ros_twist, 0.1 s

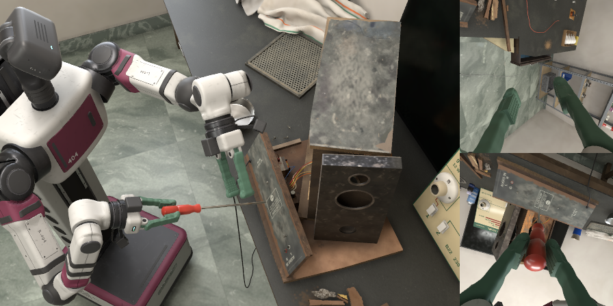R 434 -68 232, 64 64 -42, -73 68 -8, 21. L 617 -39 415, 54 -54 -65, 67 -19 72, 48. Camera 933 -522 1349, -33 48 -81, 88 46 -8

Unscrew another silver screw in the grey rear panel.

right_twist: {linear: {x: -0.041, y: 0.057, z: 0.037}, angular: {x: 1.28, y: 1.28, z: -0.79}}
right_gripper: {position: 0.000}
left_twist: {linear: {x: 0.000, y: 0.000, z: 0.000}, angular: {x: 0.00, y: 0.00, z: 0.00}}
left_gripper: {position: 0.048}
